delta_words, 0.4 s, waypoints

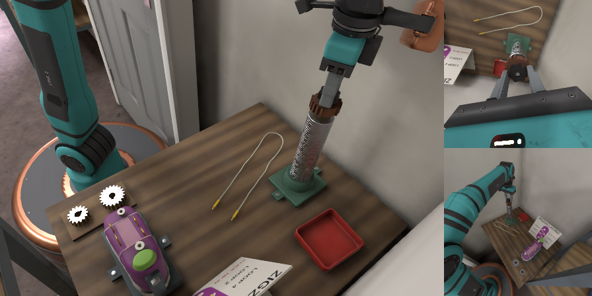R 199 345 430, 1 100 0, 48 0 88, 38. Camera 1373, 1 76 65, 100 -2 0

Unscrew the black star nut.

R left 3 cw 3 open 15
